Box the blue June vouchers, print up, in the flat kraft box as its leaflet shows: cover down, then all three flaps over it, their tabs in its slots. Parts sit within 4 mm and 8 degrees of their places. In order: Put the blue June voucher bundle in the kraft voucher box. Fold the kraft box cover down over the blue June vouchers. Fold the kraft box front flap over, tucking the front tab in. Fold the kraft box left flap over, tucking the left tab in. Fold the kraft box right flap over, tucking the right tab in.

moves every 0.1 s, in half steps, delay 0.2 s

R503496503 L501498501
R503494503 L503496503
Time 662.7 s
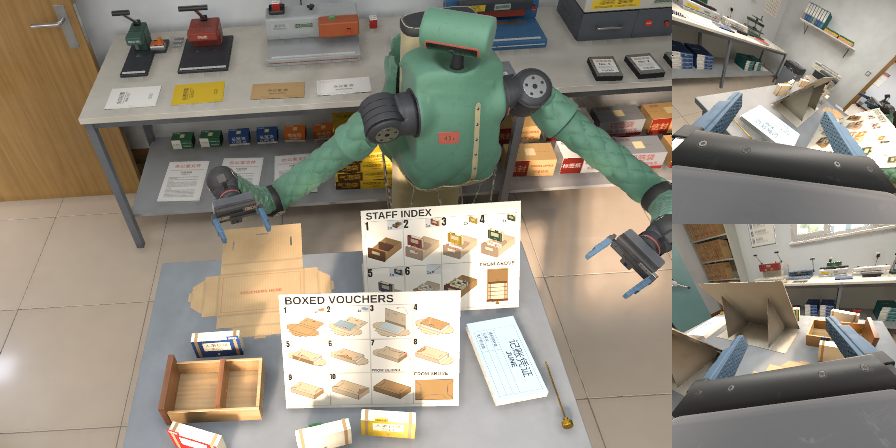C546 R427789519540507409409488459110e424880649 L643787470415507447447475581110e742846594

R500488503e497490497 L501488504e496494496
R500478503e499480499 L501480504e496484496
R503470503e500472497 L500470503e496476496
R503464503e500464497 L501464501e496468496
R501456501e497458497 L501456501e496462496
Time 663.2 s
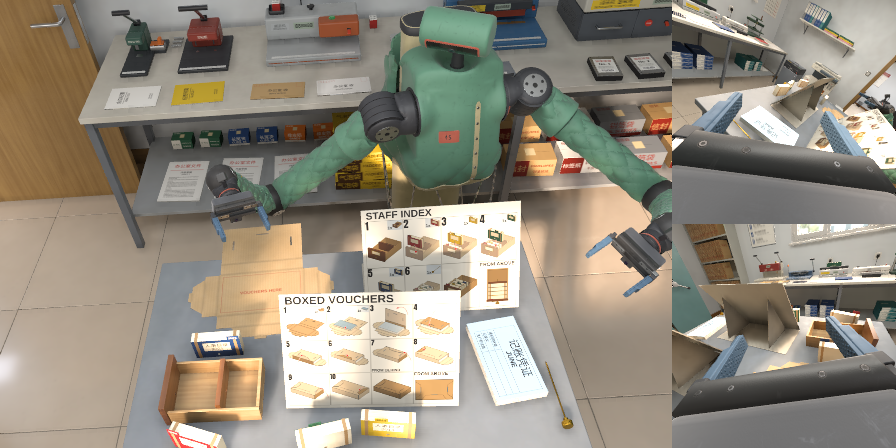C546 R427787519540507409409488459110e424878649 L643785471415507447447475581110e742845594

R500448503e493452496 L503450503e496458493
R501446504e492452494 L503448503e496458493
R503450503e494454494 L503450503e496460493
R501456501e499458496 L500458503e496462496
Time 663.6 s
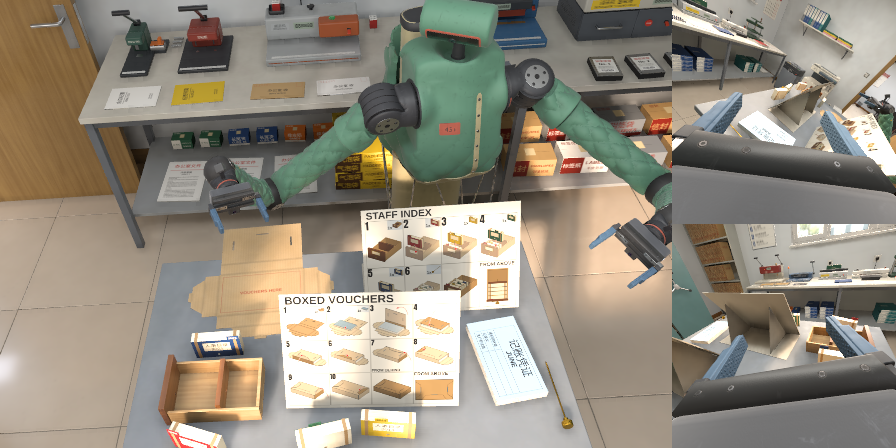C546 R427778519540507409409488459110e424869649 L643776470415507447447475581110e742836594

R501456501e500458497 L500458503e494462497
R503452503e497454497 L503452503e496458496
R503456503e499456499 L503456503e496462496
R501454504e497456497 L503456503e496462496
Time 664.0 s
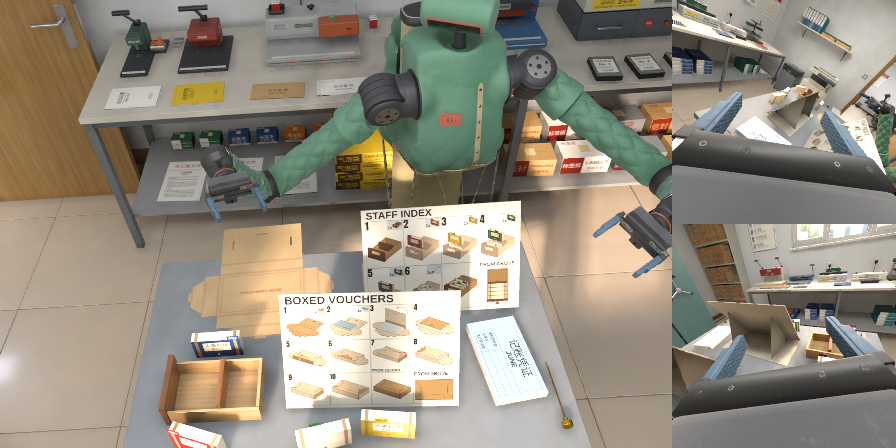C546 R427768519540507409409488459110e423860649 L643766470416507447447475581110e742827594

R500456503e499458499 L500458503e494462494
R501458501e499460499 L501460504e496464496
R503456503e497458497 L503456503e494462494
R503454503e497458497 L503454503e494462494
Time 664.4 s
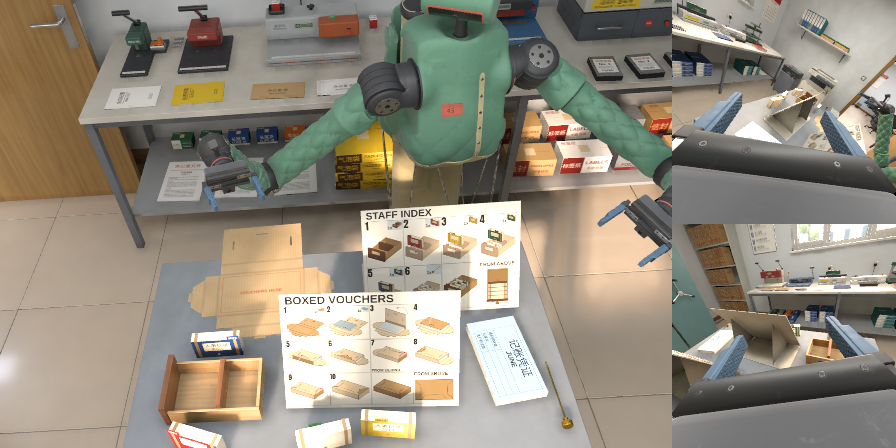C546 R427759519540507409409488459110e423851649 L643757470416507447447475581110e742818594

R501458504e500458497 L501458501e494462494
R501456504e497456497 L501456501e496462496
R503456503e497456497 L501456504e496462496
R501458501e499458496 L501460504e494464497
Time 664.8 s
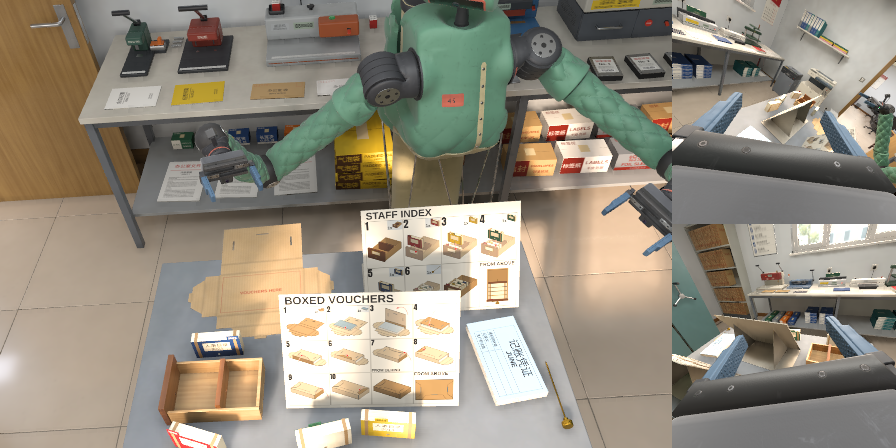C546 R427750519540507409409488459110e423842649 L643748470415507447447475581110e742809594

R501456501e499458496 L503458503e494462494
R503452503e496456496 L503454503e494460494
R501456504e497456497 L503456503e494462494
R501458504e499458499 L501458504e494464494
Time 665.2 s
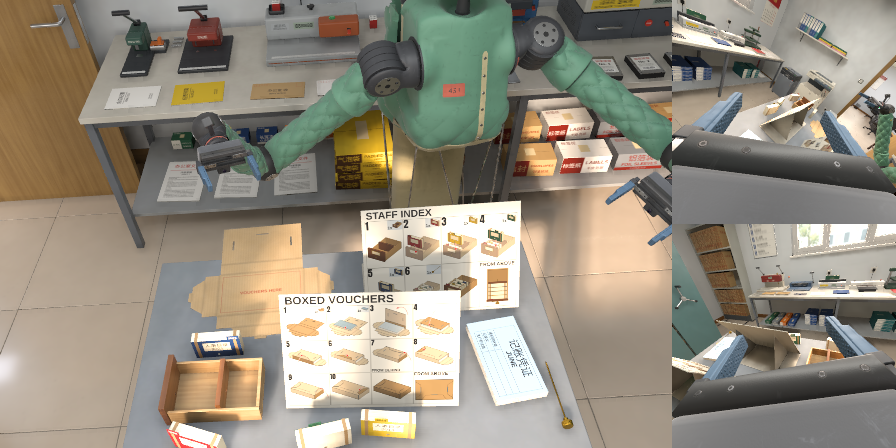C546 R427742519540507409409488459110e423834649 L643740470415507447447475581110e742800594

R503458503e497458497 L500458503e494462494
R503454503e496456496 L501454501e494460494
R500456503e499458496 L503458503e494462494
R501456504e499458496 L501458504e496464496
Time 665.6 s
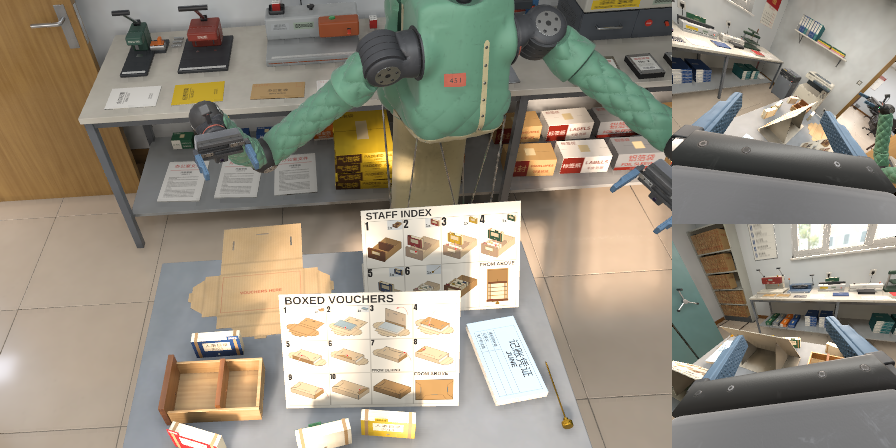C546 R427733519540507409409488459110e423825649 L642731470415507447447475581110e742791594

R503456503e497456497 L501456504e494462494
R503456503e497456497 L503458503e494462494
R501460504e500458497 L503462503e493464496
R501464504e503460500 L503464503e494466497
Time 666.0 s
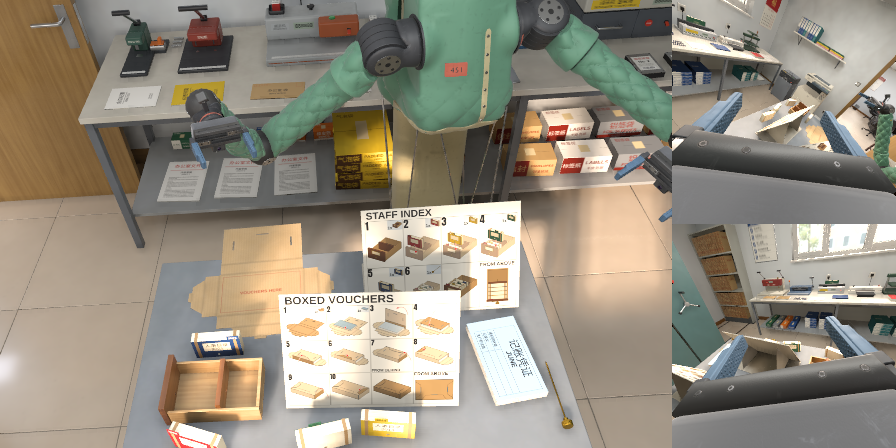C546 R427724519540507409409488459110e423816649 L642722470416507447447475581110e742782594

R503470503e503468500 L501470504e494472497
R503480503e500480497 L501482504e493484496
Re497488494 L503490503e494494494
hold
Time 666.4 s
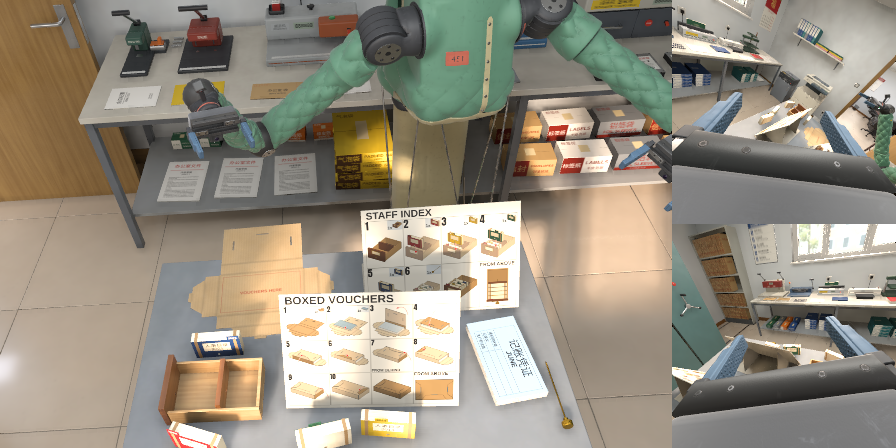C546 R427717519540507409409488459110e424808650 L643715470415507447447475581110e742775595

hold
hold
hold
R522502485503506497500 L496508499500502497500
R542510465507512493500 L487524493502506493500
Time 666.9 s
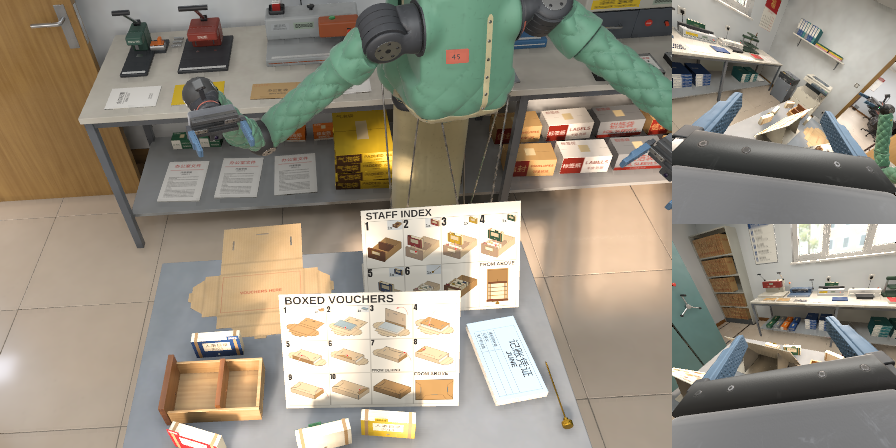C546 R427716519540507409409488459110e425808650 L643714470415507447447475581110e742774595

R560516447513518490500 L480540488503508489500
R573522435517522486500 L478548485505508485500
R579524432517522486500 L478552485505510485500
R581526434517522486500 L476552487505510485500
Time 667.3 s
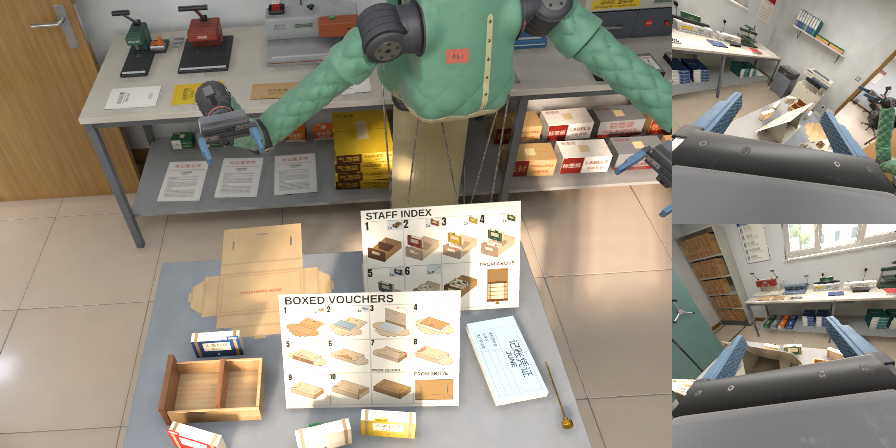C546 R434719512533511406406494466110e423805649 L640720469414512450449477583110e741774592

R579524435516524485500 L478552485505510485500
R578522436516524485500 L478548485503510483500
R579524435517522486500 L478552485505510485500
R580524437517522486500 L478552485505510485500
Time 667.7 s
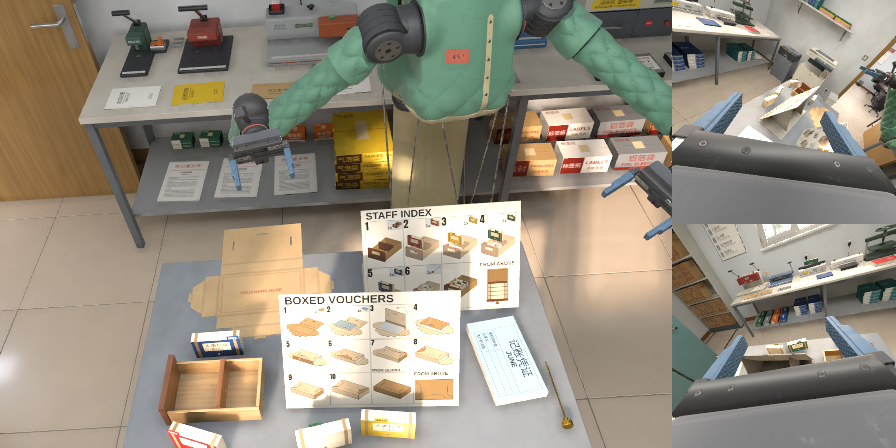C546 R451725496519520404402508483110e418801638 L634732465413524457453480586110e737774588

R583526437517524486500 L478552485505510485500
R583524442517522486500e495458385 L479548487505510485500
R582522452516520488500e491446395 L479548490505508485500
R581520461516520488500e495444397 L480544488503508486500
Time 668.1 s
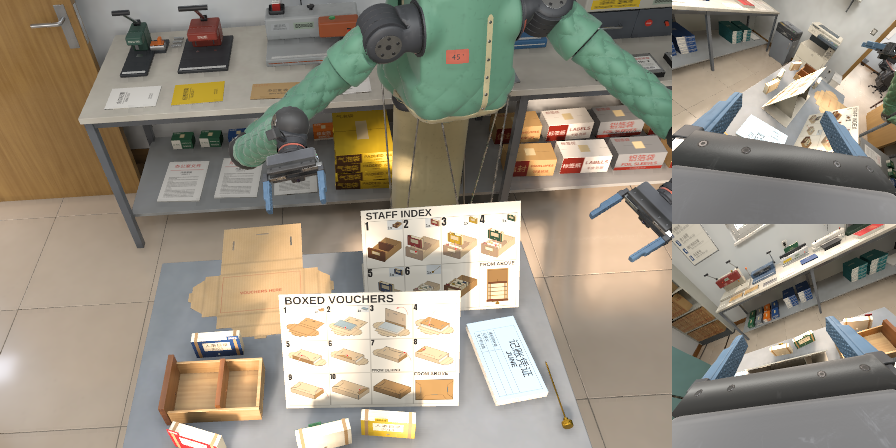C546 R468732482505531405402520502110e417796617 L629744460413535465457482589110e733773582

R580520468514518489500e493434404 L480540491503508486500
R574520473514516489500e500440408 L485538490503508486500
R570520477514516489500e533482404 L485536493503508489500
R580522479513518488500e574528393 L483540488503508489500
